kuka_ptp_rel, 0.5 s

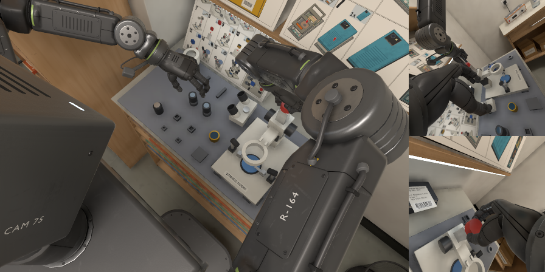R joints 109 -6 -132 79 94 -81 144, 546 -21 250, 4 1 -100, 43 -90 1, 28, tips 13 18 104, 20 58 105, 6 60 105, -9 35 47, -18 35 43. L joints 103 79 -124 126 116 -26 -46, 404 189 269, 9 -24 -97, -37 89 -26, 59, tips 13 -3 104, 20 -75 106, 5 -75 105, -8 -34 55, -17 -33 50. Torso joints 847. Base. Camera 144 -141 883, 28 32 -91, 68 -73 -5

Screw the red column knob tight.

R: PTP_REL {A1 1.44, A2 6.28, A3 1.52, A4 11.33, A5 -14.39, A6 7.51, A7 -9.73}
R: GRIP(31.5)
R: SET_thumb({thumb_x -3.1, thumb_y -20.8, thumb_z 5.5})
R: SET_index({index_x 1.9, index_y 14.0, index_z 3.2})
R: SET_middle({middle_x 0.2, middle_y 11.5, middle_z 4.0})
L: PTP_REL {A1 0.09, A2 -0.08, A3 -0.03, A4 0.06, A5 -0.20, A6 0.03, A7 0.30}
L: GRIP(59.4)
